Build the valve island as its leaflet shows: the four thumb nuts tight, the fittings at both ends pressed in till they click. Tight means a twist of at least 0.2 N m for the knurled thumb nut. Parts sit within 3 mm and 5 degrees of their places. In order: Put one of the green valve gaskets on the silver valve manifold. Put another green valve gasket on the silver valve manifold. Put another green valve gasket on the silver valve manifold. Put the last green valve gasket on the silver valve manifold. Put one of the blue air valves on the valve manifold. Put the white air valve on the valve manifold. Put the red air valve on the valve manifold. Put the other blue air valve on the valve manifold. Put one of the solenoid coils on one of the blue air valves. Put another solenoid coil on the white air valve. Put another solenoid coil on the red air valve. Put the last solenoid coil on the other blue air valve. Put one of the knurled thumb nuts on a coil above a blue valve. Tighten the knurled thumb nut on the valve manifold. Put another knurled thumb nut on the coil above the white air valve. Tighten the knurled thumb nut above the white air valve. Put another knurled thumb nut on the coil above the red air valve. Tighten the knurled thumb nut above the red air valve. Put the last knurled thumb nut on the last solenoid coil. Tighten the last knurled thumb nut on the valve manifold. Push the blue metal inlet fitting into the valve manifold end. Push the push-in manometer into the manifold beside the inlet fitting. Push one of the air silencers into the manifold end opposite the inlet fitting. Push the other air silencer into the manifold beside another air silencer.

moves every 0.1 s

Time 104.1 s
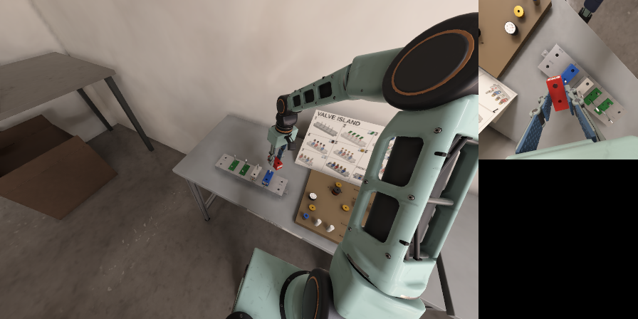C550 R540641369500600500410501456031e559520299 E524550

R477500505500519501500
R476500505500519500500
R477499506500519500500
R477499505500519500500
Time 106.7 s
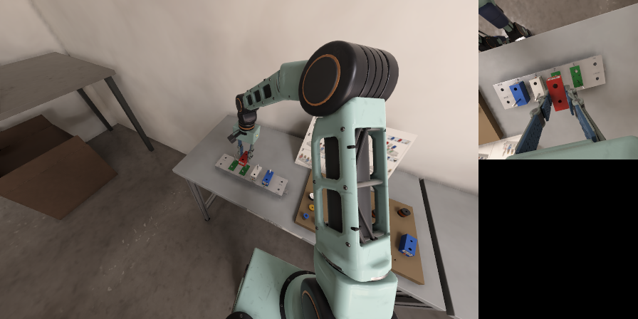C550 R507645377500600499412500548031e537527309 E524550

R500508500
R500506500
R500503500
hold
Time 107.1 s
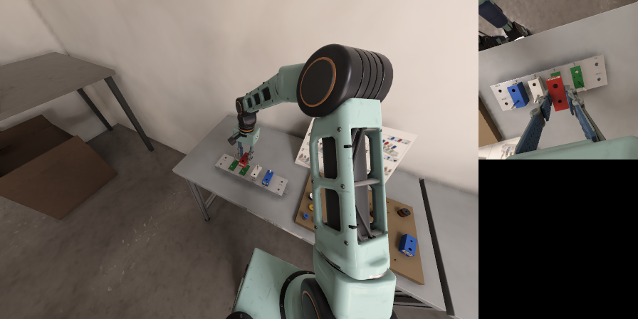C550 R507647377500600499412500548031e536528310 E524550

hold
R500508500
R500517500
R500523500
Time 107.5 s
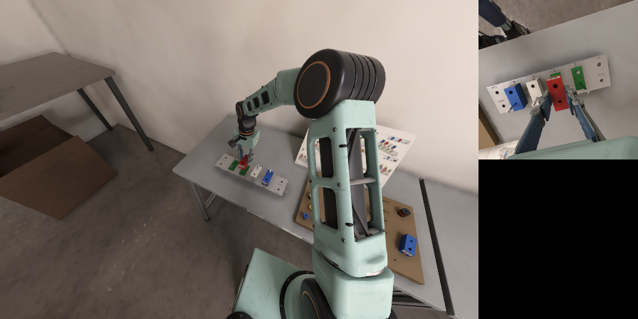C550 R507652377500600499412500548031e536530312 E524550

R500522500
R500519499
R500514500
R500511500
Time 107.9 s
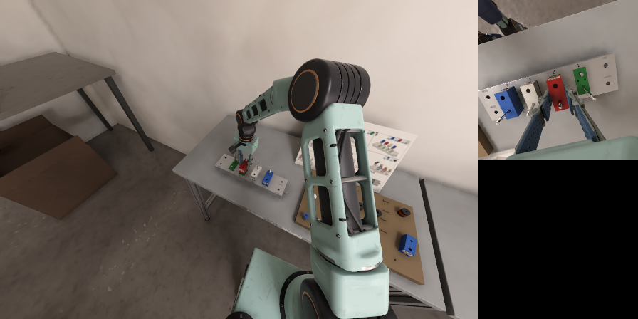C550 R507660377500600499412500548031e535533315 E524550

R500510500
R500509500
R500507500
R500504500
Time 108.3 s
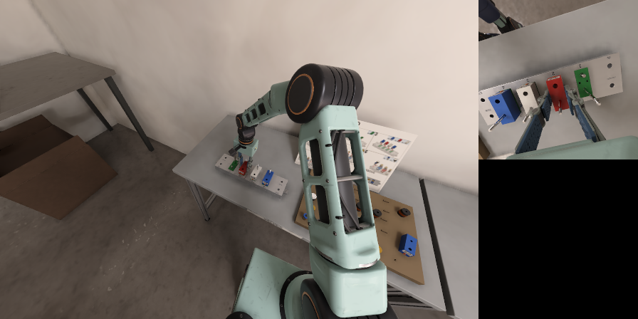C550 R507664377500600499412500548031e534536316 E524550

hold
hold
R500501499500500499515
R500501499500500499510
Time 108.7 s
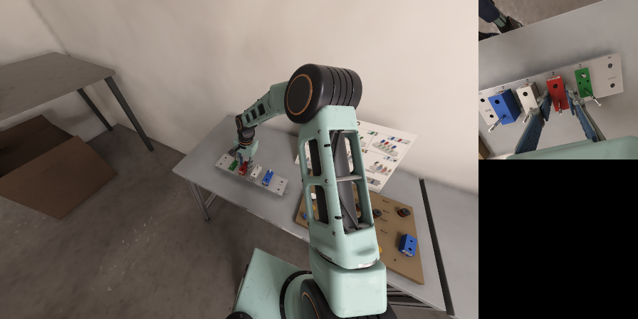C550 R507664376501600500412501548033e534536316 E524550

R500500500500500500500
hold
hold
hold
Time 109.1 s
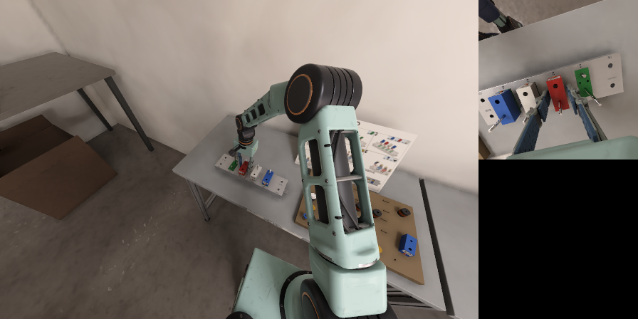C550 R507664377501600500412501548041e534536316 E524550

R500489500
R500477500
R500463499
R504456497
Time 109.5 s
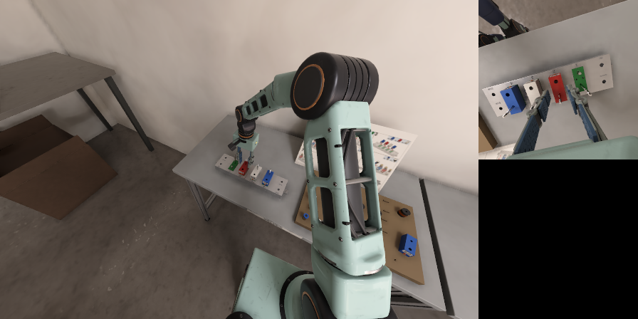C550 R507652376500600500412500548041e535531313 E524550

R517464491
R531477482499501500500
R542491475499502500500
R547497473500502500500
